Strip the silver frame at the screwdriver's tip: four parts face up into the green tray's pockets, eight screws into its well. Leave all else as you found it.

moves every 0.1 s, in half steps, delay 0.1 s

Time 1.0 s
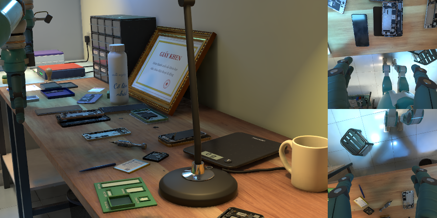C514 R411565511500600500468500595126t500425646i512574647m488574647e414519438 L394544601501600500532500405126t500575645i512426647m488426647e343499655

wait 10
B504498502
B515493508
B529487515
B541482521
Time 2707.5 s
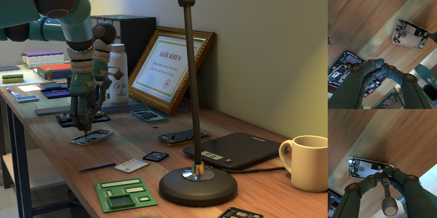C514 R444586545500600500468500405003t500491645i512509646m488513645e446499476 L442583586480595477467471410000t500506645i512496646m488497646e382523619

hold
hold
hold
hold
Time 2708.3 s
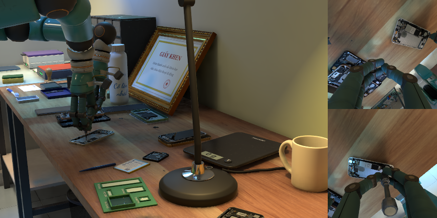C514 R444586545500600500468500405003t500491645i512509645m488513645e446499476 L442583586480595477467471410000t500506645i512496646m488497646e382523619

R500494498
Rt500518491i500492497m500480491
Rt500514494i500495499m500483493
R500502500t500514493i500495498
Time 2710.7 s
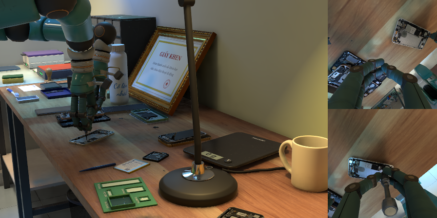C514 R444586545500600500468500405003t500491645i512509646m488513645e446499476 L442583586480595477467471410000t500506645i512496646m488497646e382523619

R500496500
R500496500
Rt500515493i500494498m500482492
Rt500514494i500495498
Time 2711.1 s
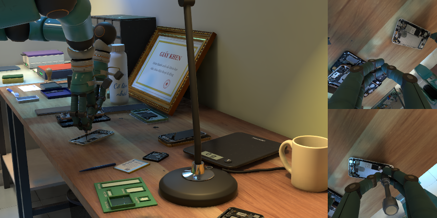C514 R444585545500600500468500405003t500491645i512509646m488513646e446499476 L443583586480595477467471410000t500506645i512496646m488497646e382523619

R500502500t500514493
R500504500
R500506500
hold
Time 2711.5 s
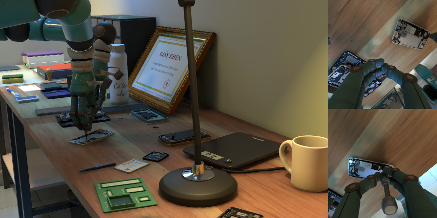C514 R444586545500600500468500405004t500490645i512509646m488513645e446499476 L443583586480595477467471410000t500506645i512496646m488497646e382523619

R500504500t500516492i500494497
Rt500518491i500492496m500480491
Rt500520490i500490496m500479490
R500504498t500521489i500489496m500478490
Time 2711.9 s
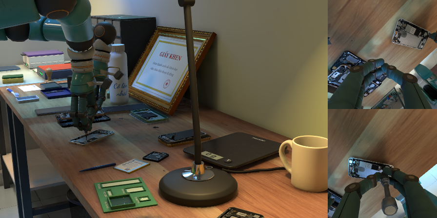C514 R444586545500600500468500405003t500490645i512509646m488513645e446499476 L442583586480595477467471410000t500506645i512496646m488497646e382523619

hold
hold
hold
hold
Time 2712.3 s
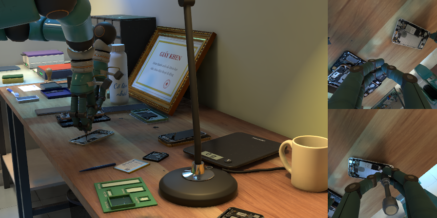C514 R444586545500600500468500405003t500491645i512509646m488513645e446499476 L442583586480595477467471410000t500506645i512496646m488497646e382523619

hold
hold
hold
hold
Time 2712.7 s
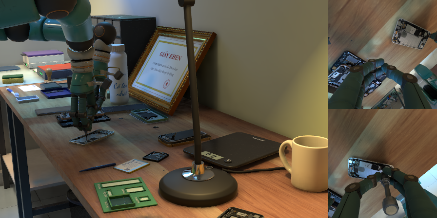C514 R444586545500600500468500405003t500491645i512509646m488513645e446499476 L442583586480595477467471410000t500506645i512496646m488497646e382523619

hold
hold
hold
hold
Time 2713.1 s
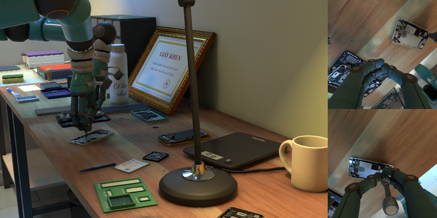C514 R444586545500600500468500405003t500491645i512509646m488513645e446499476 L442583586480595477467471410000t500506645i512496646m488497646e382523619

R500502500
R500500500
R500498500
R500496500t500518491i500492496m500480491
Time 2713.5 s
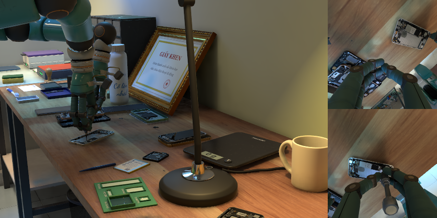C514 R444586545500600500468500405003t500491645i512509646m488513646e446499476 L443583586480595477467471410000t500506645i512496646m488497646e382523619

R500492500t500514493i500495497m500483492
R500490500
R500490500500508500500e498490500
R500494498500542500500i500494498e497484505
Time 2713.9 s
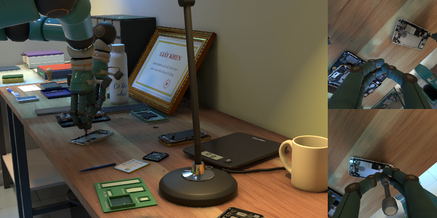C514 R444584545500600500467500405004t500490645i512509646m488513646e446498475 L443583586480595477467471410000t500506645i512496646m488497646e382523619

R500496498500580500500
R500500498500598500500
R499500496500602500500t500516492i500492497m500481492e500492500
R499500496500602500500t500519490i500491496m500479490
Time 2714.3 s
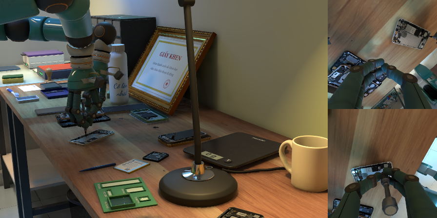C514 R444584544500600500421500438004t500490645i512509646m488513646e445496476 L443583586480595477467471410000t500506645i512496646m488497646e382523619

R498498498502602500500t500521489i500489495m500478489e494486503
R498500498502602500500
R498500498500604500500e497488505
R498498500500604502500
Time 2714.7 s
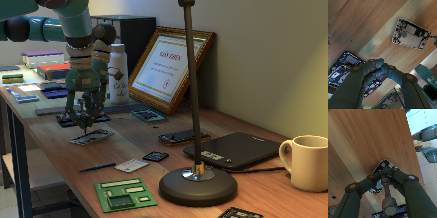C514 R443583544500600500400500509003t500491645i512509646m488513645e444493476 L442583586480595477467471410000t500506645i512496646m488497646e382523619

R498500500500602500500e495484507
R496504499500602500500
R496498501502602500500
R498498500502602500500e495486505
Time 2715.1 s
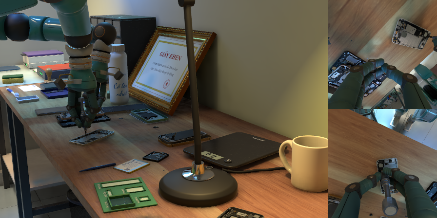C514 R443584544500600499434500575003t500491645i512509646m488513645e444491477 L442583586480595477467471410000t500506645i512496646m488497646e382523618

R498498502502604500500
R496500503500604502500e494486513
R498498502500596500500
R500500502500560500500
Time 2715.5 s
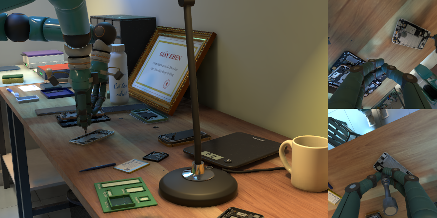C514 R442583544500600500503500600003t500491645i512509646m488513645e442487479 L443582586480595477467472410000t500506645i512496646m488497646e382523619

R500502500500522500500
R500500500t500518491i500491497m500479491
R500500500500500500500t500514493i500495498m500483492
hold
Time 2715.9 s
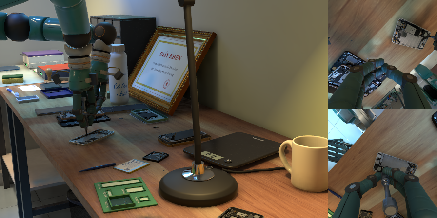C514 R442583544500600500521500598003t500491645i512509646m488513646e442487480 L443583586480595477467471410000t500506645i512496646m488497646e382523619

hold
hold
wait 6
R498498500500544500500
R498498502502588500500e493484507
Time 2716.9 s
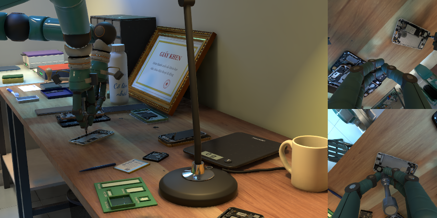C514 R442584544500600499524501597004t500490645i512509646m488513646e442487480 L443583586480595477467471410000t500506645i512496646m488497646e382523619

R501500504502606500500t500515492i500493497m500482492
R501500504500606500500t500518491i500492496m500480491e490482516
R501498504500608500500t500520490i500490496m500479490
R501500506502608500500t500521489i500489495m500478489e489480518
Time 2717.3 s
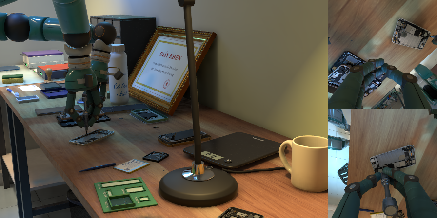C514 R442583545500600499585500553003t500491645i512509646m488513646e440483483 L443583586480595477467471410000t500506645i512496646m488497646e382523619

R503500504502606500500
R505498503502606500500e488480514
R504500501502608500500
R504500501502608500500e495492507
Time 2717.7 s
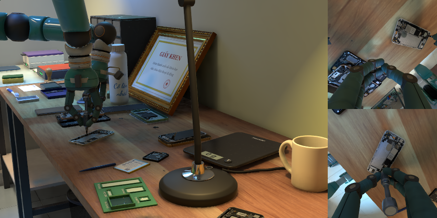C514 R443584545500600500597500477003t500491645i512509646m488513645e438479486 L442583586480595477467471410000t500506645i512496646m488497646e382523619

R502500502500606502500
R502500500500600502500
R502504498500564500500
R500506498
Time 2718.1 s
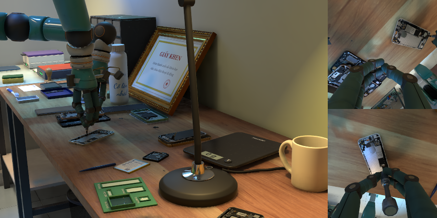C514 R443584545500600500556500417003t500491645i512509646m488513645e437478488 L443583586480595477467471410000t500506645i512496646m488497646e382523619

R498508498t500518491i500492497m500479491
R500510498t500514493i500495498m500483492
R500508500
R500504500
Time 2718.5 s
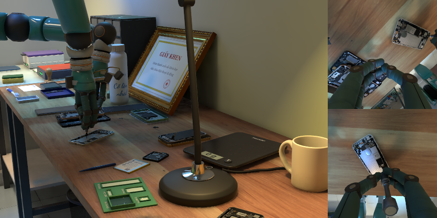C514 R443585545500600500553500415003t500491645i512509646m488513646e437479488 L443583586480595477467471410000t500506645i512496646m488497646e382523619

R500502500
R500504500
hold
hold
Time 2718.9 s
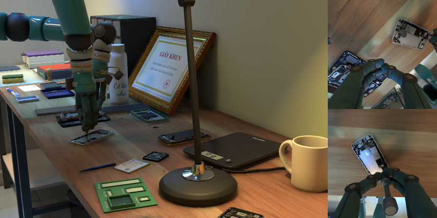C514 R443586545500600500553500415004t500490645i512509646m488513645e437479488 L442583586480595477467471410000t500506645i512496646m488497646e382523619

Rt500516492i500493497m500481492
Rt500519490i500491496m500479490
Rt500514493i500494498m500482493
Ri500495498
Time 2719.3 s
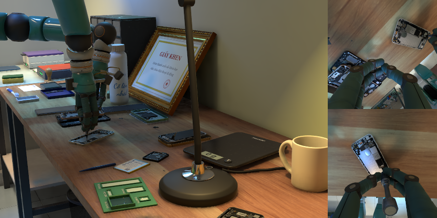C514 R443586545500600499553500415003t500491645i512509646m488513645e438479488 L443583586480595477467471410000t500506645i512496646m488497646e382523619

hold
hold
hold
hold
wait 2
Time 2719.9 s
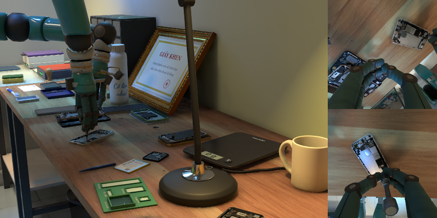C514 R443586545500600499553500415004t500490645i512509646m488513646e437479488 L443583586480595477467471410000t500506645i512496646m488497646e382523619

R500496500
R500490500
hold
hold
R498500498
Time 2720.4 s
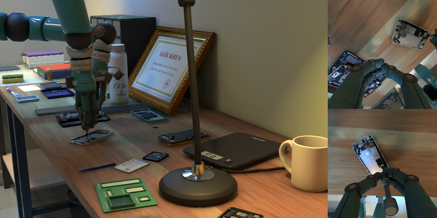C514 R443585545500600499553500415004t500490645i512509646m488513646e437479488 L443583586480595477467471410000t500506645i512496646m488497646e382523619

hold
R500500500
R500502500
R500504500
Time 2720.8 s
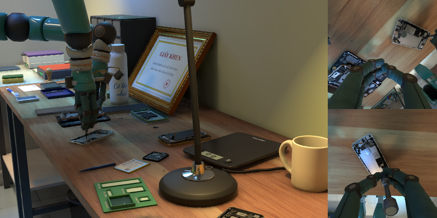C514 R443585545500600500553500415004t500490645i512509646m488513646e437479488 L443583586480595477467471410000t500506645i512496646m488497646e382523619

R500506500
hold
R500504500
hold
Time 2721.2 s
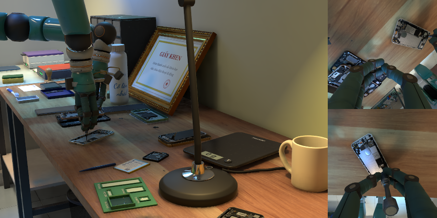C514 R443586545500600500553500415004t500490645i512509646m488513646e437479488 L443583586480595477467471410000t500506645i512496646m488497646e382523619

hold
Rt500516492i500493497m500480491
Rt500518490i500491496m500479489
Rt500520489i500490496m500478489
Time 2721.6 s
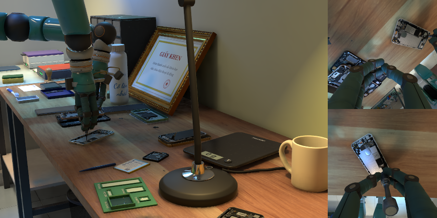C514 R443586545500600500553500415003t500491645i512509646m488513646e437479488 L442583586480595477467471410000t500506645i512496646m488497646e382523619

hold
Rm500478489
hold
hold
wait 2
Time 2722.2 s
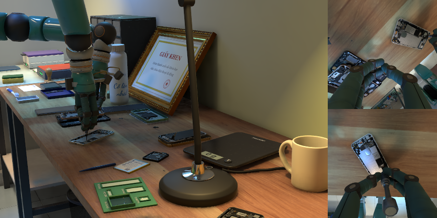C514 R443586545500600500553500415003t500491645i512509646m488513645e437479488 L442583586480595477467471410000t500506645i512496646m488497646e382523619

R500498500
R500494500
R500494500t500518491i500492497m500479490
Rt500514493i500495498m500482492
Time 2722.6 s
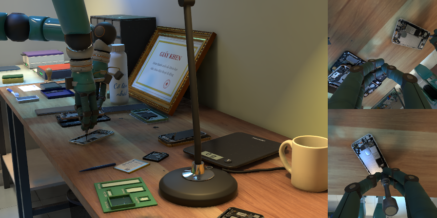C514 R443585545500600499553500415003t500491645i512509646m488513646e437479488 L443583586480595477467471410000t500506645i512496646m488497646e382523619

R498500500
R500502500
R500504500
R500504500
R500504500
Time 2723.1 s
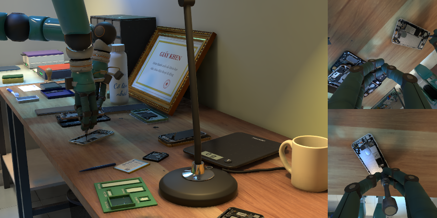C514 R443586545500600500553500415004t500490645i512509646m488513646e437479488 L443583586480595477467471410000t500506645i512496646m488497646e382523619

R500504500
hold
Rt500517492i500493497m500481491
Rt500519490i500492496m500479490
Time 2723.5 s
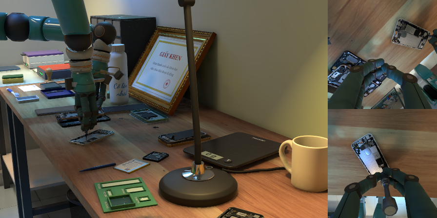C514 R443586545500600500553500415004t500490645i512509646m488513645e438479488 L442583586480595477467471410000t500506645i512496646m488497646e382523619

Rt500521489i500490496m500478489
hold
hold
hold
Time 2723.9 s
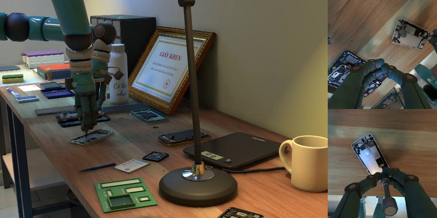C514 R443586545500600500553500415003t500490645i512509646m488513645e438479488 L442583586480595477467471410000t500506645i512496646m488497646e382523619

hold
hold
hold
hold
hold
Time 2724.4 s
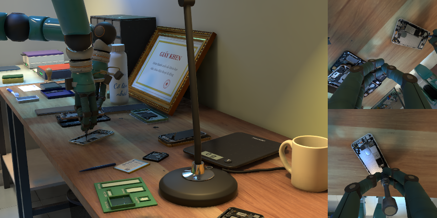C514 R443586545500600500553500415003t500490645i512509646m488513645e438479488 L442583586480595477467471410000t500506645i512496646m488497646e382523619

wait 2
R500502500500472500500
R498504500500440500500e507510491
R496504501500418500500
R496504499498406500500
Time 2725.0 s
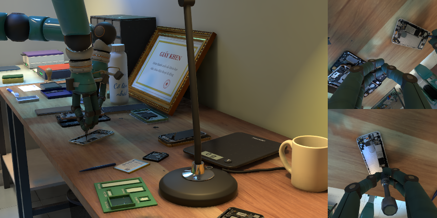C514 R442586545500600500580500440003t500490645i512509646m488513645e439481487 L442583586480595477467471410000t500506645i512496646m488497646e382523619

R498504498498398500500e510518488
R498504498500398500500
R498504498500398500500
R497504496500398500500e508516489
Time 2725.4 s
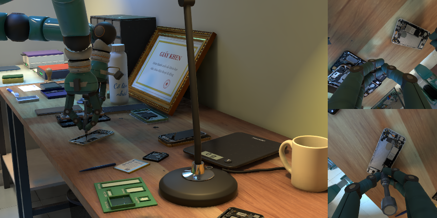C514 R442586545500600500600500510003t500490645i512509646m488513645e441485483 L442583586480595477467471410000t500506645i512496646m488497646e382523619

R497504496498396500500
R499504496498404500500
R499504496500440500500
R500504498500476500500
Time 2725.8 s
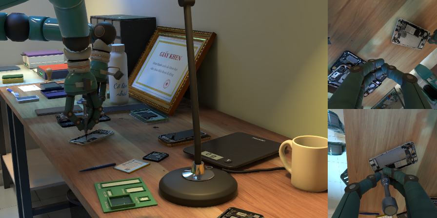C514 R442586545500600500575500566003t500490645i512509646m488513645e442488481 L442583586480595477467471410000t500506645i512496646m488497646e382523619

hold
hold
hold
hold
hold
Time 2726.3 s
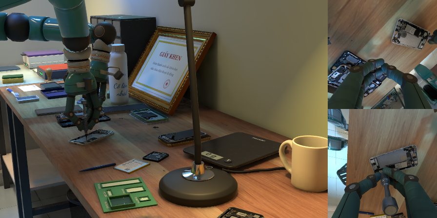C514 R442586545500600500573500568003t500490645i512509646m488513645e442488481 L442583586480595477467471410000t500506645i512496646m488497646e382523619

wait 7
R500504498500470500500e500502502
R499504496498438500500
R501504496498416500500
R501504496498402500500e506512487
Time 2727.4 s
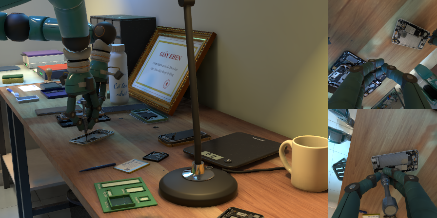C514 R442586544500600500550500586003t500490645i512509646m488513645e443489480 L442583586480595477467471410000t500506645i512496646m488497646e382523619

R503504495498396500500
R503504495498394500500e505512491
R504504497498394502500
R504504497498394500500e505514493
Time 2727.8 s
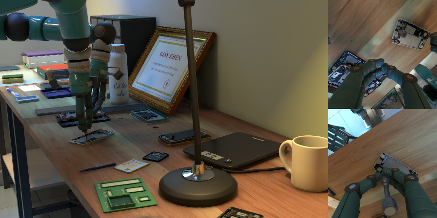C514 R442586544500600500477500597003t500490645i512509646m488513645e444492478 L442583586480595477467471410000t500506645i512496646m488497646e382523619

R504504497500394500500
R502504500500402500500e503512495
R502504500498438500500
R502504498498476500500
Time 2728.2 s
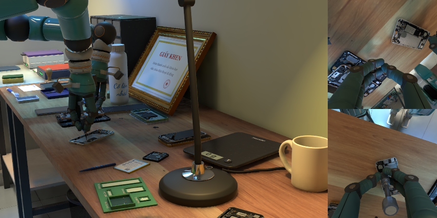C514 R443586544500600500419500559003t500490645i512509646m488513645e445494477 L442583586480595477467471410000t500506645i512496646m488497646e382524619

hold
hold
R500504500500500500500
hold
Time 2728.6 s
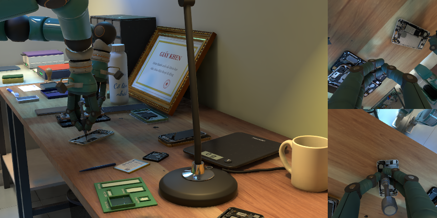C514 R443586544500600500416500555003t500490645i512509646m488513645e445494477 L442583586480595477467471410000t500506645i512496646m488497646e382523619

hold
hold
hold
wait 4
R500500498
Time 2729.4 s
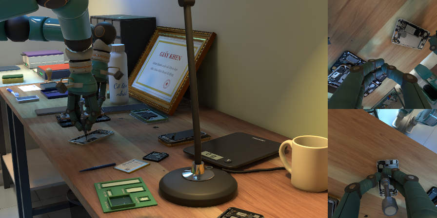C514 R443586544500600500416500555003t500490645i512509646m488513645e445494477 L442583586480595477467471410000t500506645i512496646m488497646e382523619

R500496498
R500496500
Rt500516493i500495498m500482492
Rt500514493i500496498m500483492
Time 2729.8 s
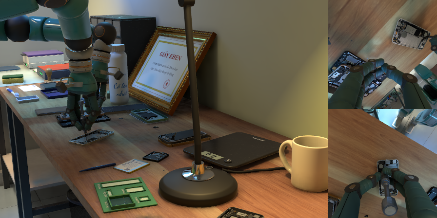C514 R443585543500600500416500555003t500490645i512509646m488513645e445494477 L443583586480595477467471410000t500506645i512496646m488497646e382523619

R498500500
Rt500515493
R498502500
R500504500
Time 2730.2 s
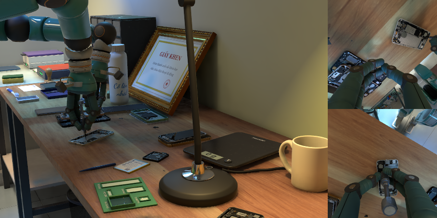C514 R443585544500600500416500555004t500490645i512509646m488513645e445494477 L443583586480595477467471410000t500506645i512496646m488497646e382523619

R500506498
hold
R500506500t500516492i500494498m500482492
Rt500518491i500492497m500480491
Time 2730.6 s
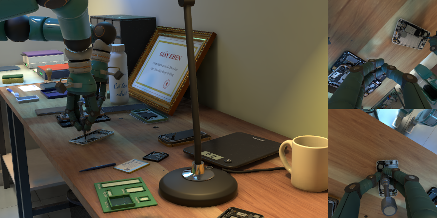C514 R442586544500600500416500555004t500490645i512509646m488513645e445494477 L442583586480595477467471410000t500506645i512496646m488497646e382523619

Rt500520489i500491496m500479490
R502504498t500521489i500490496m500478489
hold
hold
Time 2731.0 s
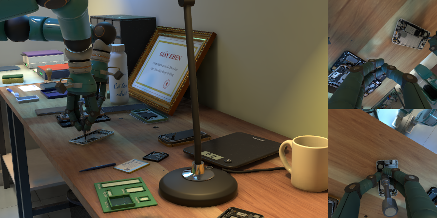C514 R443586544500600500416500555003t500491645i512509646m488513645e445494477 L442583586480595477467471410000t500506645i512496646m488497646e382523619

hold
hold
hold
hold
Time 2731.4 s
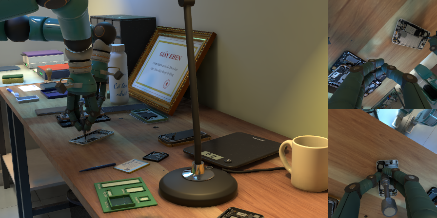C514 R443586544500600500416500555003t500491645i512509646m488513645e445494477 L442583586480595477467471410000t500506645i512496646m488497646e382523619

hold
hold
hold
hold
